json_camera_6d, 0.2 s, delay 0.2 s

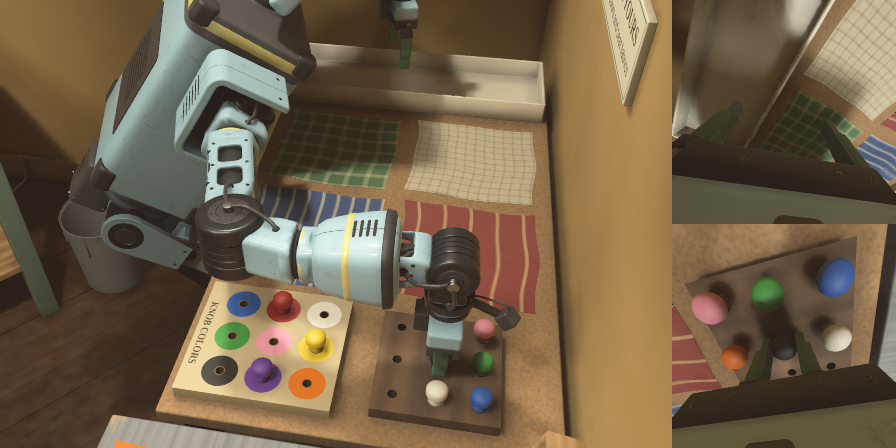R 158 203 1093, 1 73 68, -17 67 -72, 31. L 135 -374 1545, 1 74 67, 13 67 -73, 110. Base. Camera 1730, -1 -74 -67
{"right": {"position": [0.158, 0.203, 1.093], "rotation": [0.985, 0.109, -0.135, -0.173, 0.675, -0.718], "gripper": 0.031}, "left": {"position": [0.135, -0.374, 1.545], "rotation": [0.992, -0.091, 0.089, 0.127, 0.668, -0.733], "gripper": 0.110}, "base": [0.000, 0.000, 0.000]}

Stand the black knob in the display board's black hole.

{"right": {"position": [0.157, 0.184, 1.076], "rotation": [0.985, 0.108, -0.135, -0.173, 0.675, -0.717], "gripper": 0.026}, "left": {"position": [0.135, -0.374, 1.545], "rotation": [0.992, -0.091, 0.089, 0.127, 0.668, -0.733], "gripper": 0.110}, "base": [0.000, 0.000, 0.000]}
